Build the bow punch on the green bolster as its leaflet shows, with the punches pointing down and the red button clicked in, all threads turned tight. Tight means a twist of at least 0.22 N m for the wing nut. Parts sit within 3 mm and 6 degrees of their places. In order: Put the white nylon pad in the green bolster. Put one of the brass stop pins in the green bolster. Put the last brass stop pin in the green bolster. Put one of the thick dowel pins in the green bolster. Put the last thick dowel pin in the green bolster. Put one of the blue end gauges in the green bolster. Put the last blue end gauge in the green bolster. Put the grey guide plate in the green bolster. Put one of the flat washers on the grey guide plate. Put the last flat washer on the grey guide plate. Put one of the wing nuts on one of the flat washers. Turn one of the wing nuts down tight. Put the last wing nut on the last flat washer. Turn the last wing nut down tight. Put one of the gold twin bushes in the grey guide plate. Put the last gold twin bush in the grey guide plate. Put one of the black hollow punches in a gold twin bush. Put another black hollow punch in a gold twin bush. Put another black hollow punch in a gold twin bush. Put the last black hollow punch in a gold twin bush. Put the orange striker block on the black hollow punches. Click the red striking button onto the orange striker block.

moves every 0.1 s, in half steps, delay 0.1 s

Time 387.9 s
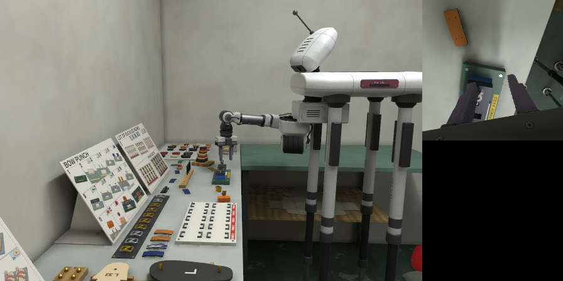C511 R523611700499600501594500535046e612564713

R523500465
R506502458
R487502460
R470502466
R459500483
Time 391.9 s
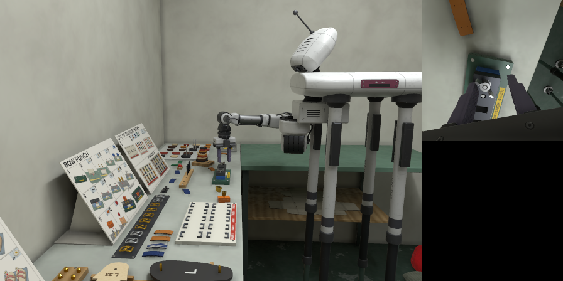C511 R517611695500600501594500535045e605563714

R499500497500500500475
R491504491
R483508485
R484508487
R494502495500506500500e490508502
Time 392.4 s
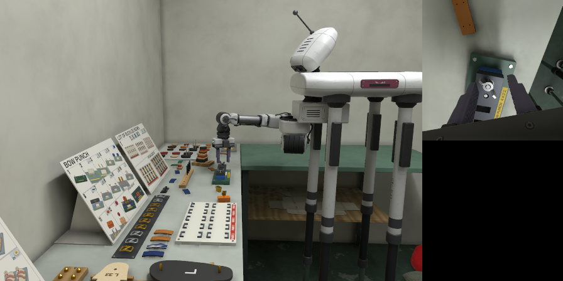C511 R516612694500600501594500535043e603563714

R498500499500528500500
R500500500500556500500
R500500500500584500500
R500500500500604500500
R502500501500614500500
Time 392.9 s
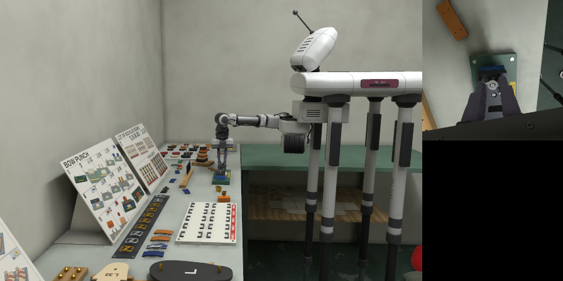C511 R515613693500600501600500491021e602561714

R502500501500616500500
R502500501500616500500
R502500501500616500500
R502500501500616500500
R500498500500614500500
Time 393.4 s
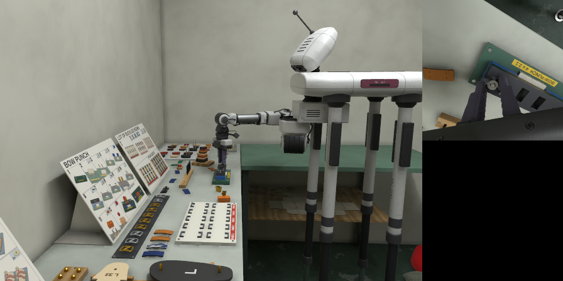C511 R515613693500600501544501410021e603555713

R500498500500602500500
R500500500500588500500
R499500502500572500500
R499500502500558500500
R499500502499550502500e501498498
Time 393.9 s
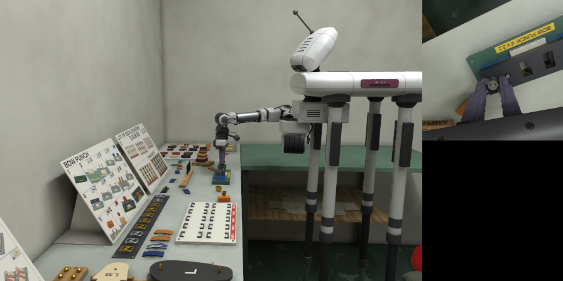C511 R515613693500600501471501404021e603551713

R499500502500548500500
R499500502500548500500
R499500502500546500500
R499500502500536500500
R499500502500524500500
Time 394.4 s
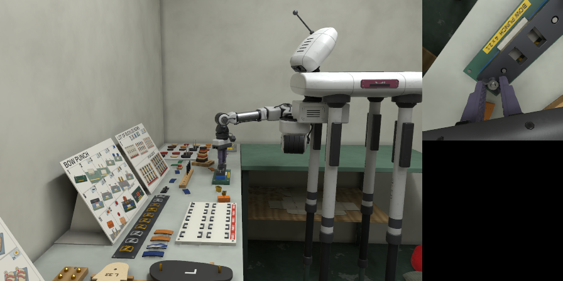C511 R515613693500600500432500427022e603549712

R499500502502518501500
R499500502502518501500
R499500502500518500500
R499500502500518500500
R500500500500498500500
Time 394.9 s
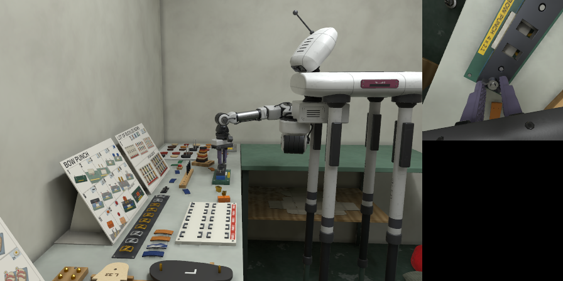C511 R515613693500600501422501437023e603548712

hold
hold
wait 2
R500500500500500500505
hold
hold
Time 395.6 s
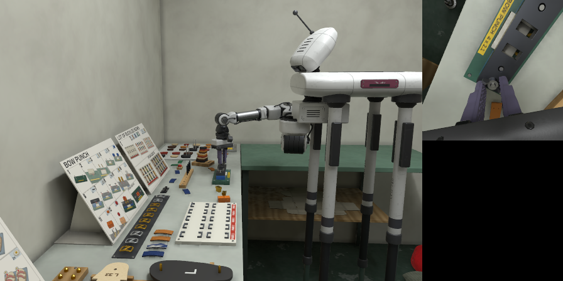C511 R515613693500600501423501436026e603548712

hold
R500498500
R500486500500496500500
R501468498500490500506
R499448484500464500500
R497436462500436500500
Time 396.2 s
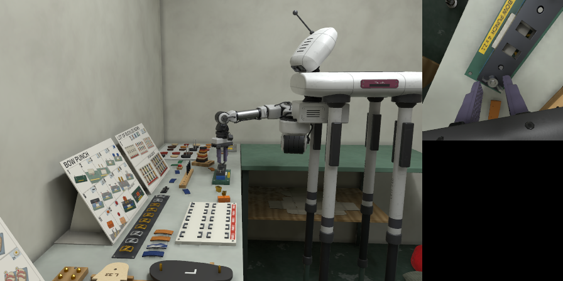C511 R515608692500600501427501432033e603546711

R495452423500416500500
R493478388500408500500
R491496367500404500500
R491500362500404500500
R493500361498406499500
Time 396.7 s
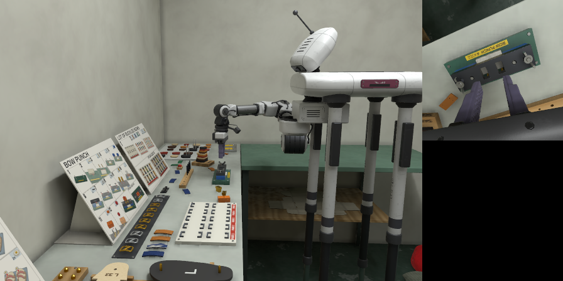C511 R513600668500600501495501400033e590545711

R493500361498406499500
R492500363500406500500
R492500363500406500500
R498500361498406499500
R506504363498408499500
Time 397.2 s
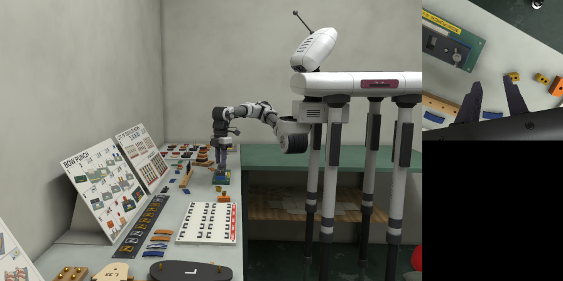C511 R512600632500600502572501430033e559546705

R515518377498414499500
R520538397498426499500
R513560437497454501500
R505574473
R503562495
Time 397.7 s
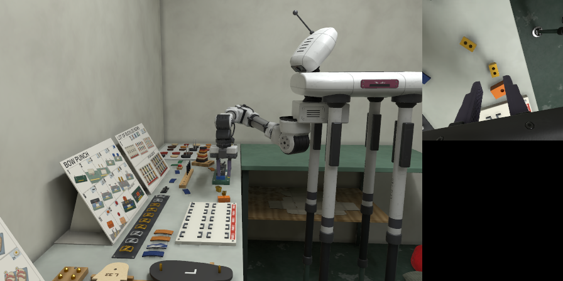C511 R515607608500600501599500483033e539550694

R502542501e495528502
R500520500500500500500
hold
hold
hold
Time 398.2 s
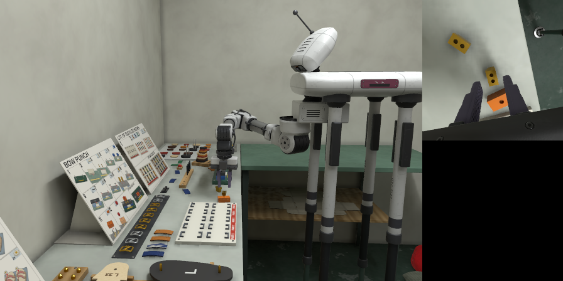C511 R515617607500600501599500484033e537555694

R497514501500502500500
R497530501
R498536499500502500500
R500530500
R500518500
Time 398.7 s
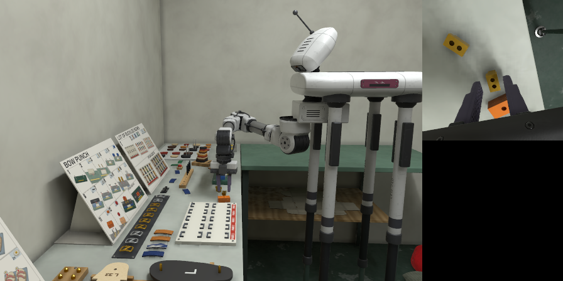C511 R515623607500600501599500483033e536558694

hold
hold
R500500500500500500467
hold
hold
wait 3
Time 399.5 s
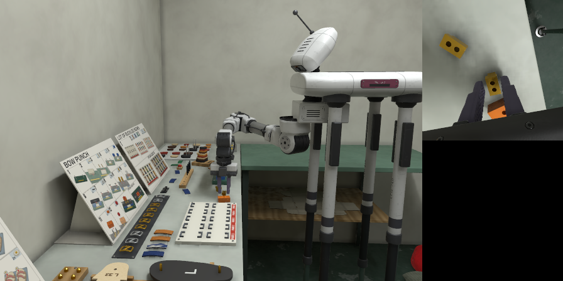C511 R515624607500600501598500483017e536558694

hold
hold
R500484500500498500500
R500462500500490500500
R500430504498466499500
R498410517496438495500
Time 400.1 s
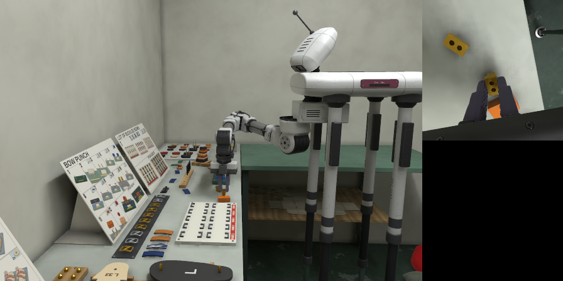C511 R515619607500600501599500488017e537555694

R491424556497420494500
R485452598497414492500
R488478627498412490500e593524560
R496490638500414491500e608492552
R503496641502414492500e616466542
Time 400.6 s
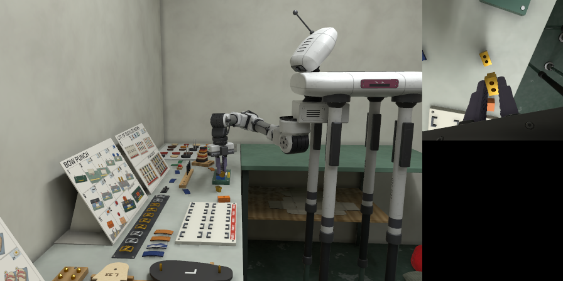C511 R512605628507600500582495556017e556557707

R507496643504416493500e613458530
R508496641505416494500e605456519
R506498636507420495500e592476514
R504508613506434497500e573478507
R503518585504450497500e553486503
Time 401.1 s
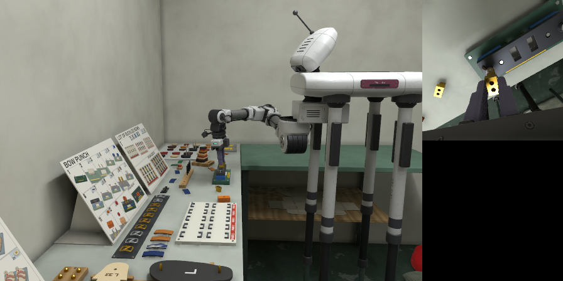C511 R514604663510599510524488596017e582550712

R502524548504472497500
R500526518503488499500
R499518502
hold
R501500498
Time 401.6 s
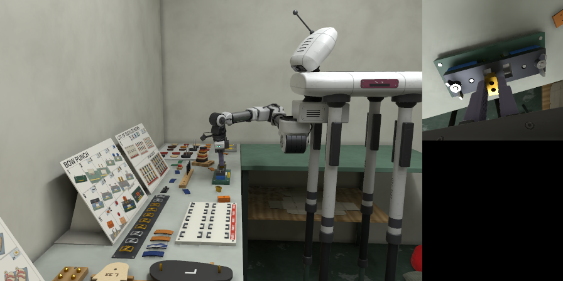C511 R514609672509599513506486599017e585550712

hold
hold
R498502499
R496506495
R496508495
R497506496
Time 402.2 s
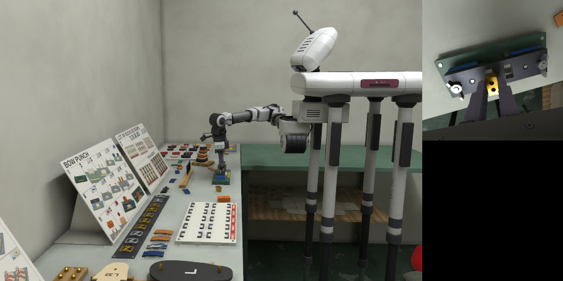C511 R514610671509599513506486599017e584550712

R495504497
R494502495
R494502495
hold
R497504496496500503500
